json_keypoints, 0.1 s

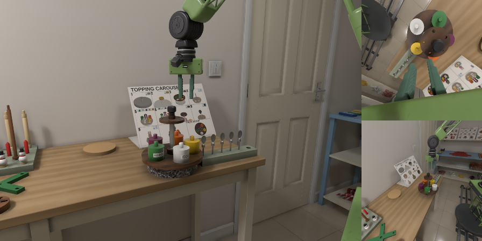R 695 12 252, 0 0 -100, 86 50 0, 26. Base. Camera 154 669 376, 64 -74 -23, -76 -65 0
{"arm": {"points": [694.8, 12.1, 372.0, 674.9, 0.6, 252.0, 715.0, 23.9, 252.0]}, "base": [0.0, 0.0, 0.000]}

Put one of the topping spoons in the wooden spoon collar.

{"arm": {"points": [690.0, 4.6, 370.0, 674.1, -12.1, 250.0, 706.0, 21.6, 250.0]}, "base": [0.0, -0.1, 0.000]}
